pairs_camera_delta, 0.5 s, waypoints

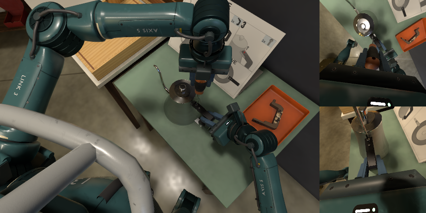R 167 37 687, -47 -27 84, 73 -65 20, 22. L 111 -69 530, 11 40 91, 98 9 -16, 31. Base. Camera 782, -11 -39 -91

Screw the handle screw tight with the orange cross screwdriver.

R: position x=+0 y=+0 z=+0 rotation rx=+0.1 ry=+0.1 rz=+0.0 grip=-21 | L: position x=+3 y=-3 z=-1 rotation rx=-6.3 ry=-23.2 rz=-53.5 grip=-30 | base forward=+0 left=+0 turn_left=+0.0
